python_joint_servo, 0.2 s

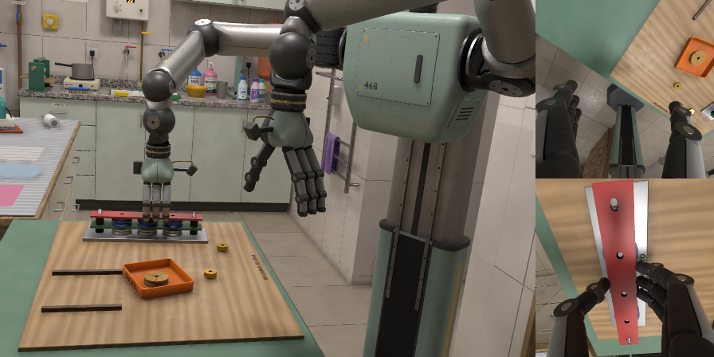R joints 91 68 -116 101 -67 -4 67, 452 -427 72, -1 0 -100, 57 82 -1, 35, tips 0 -30 145, 23 23 146, 0 23 147, -23 23 146. L joints 117 15 -118 95 -67 24 -101, 542 63 262, 0 0 -100, 0 -100 0, 126, tips 0 76 145, 23 -74 147, 0 -74 147, -23 -74 147. Torso joints 876. Base. Camera 1247 709 527, -70 -67 -24, -71 70 9
right.servo_j([1.595, 1.187, -2.018, 1.771, -1.162, -0.070, 1.175])
right.gripper.move(0.035)
right.move_thumb(0.000, -0.030, 0.145)
right.move_index(0.023, 0.023, 0.146)
right.move_middle(0.000, 0.023, 0.147)
right.move_ring(-0.023, 0.023, 0.146)
left.servo_j([2.046, 0.254, -2.064, 1.654, -1.170, 0.425, -1.770])
left.gripper.move(0.126)
left.move_thumb(0.000, 0.076, 0.145)
left.move_index(0.023, -0.074, 0.147)
left.move_middle(0.000, -0.074, 0.147)
left.move_ring(-0.023, -0.074, 0.147)
torso.move(0.876)
base.move(0.000, 0.000, 0.000)

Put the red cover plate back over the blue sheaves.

right.servo_j([1.588, 1.189, -2.018, 1.763, -1.150, -0.062, 1.165])
right.gripper.move(0.020)
right.move_thumb(0.000, -0.018, 0.142)
right.move_index(0.023, 0.019, 0.145)
right.move_middle(0.000, 0.016, 0.145)
right.move_ring(-0.023, 0.019, 0.145)
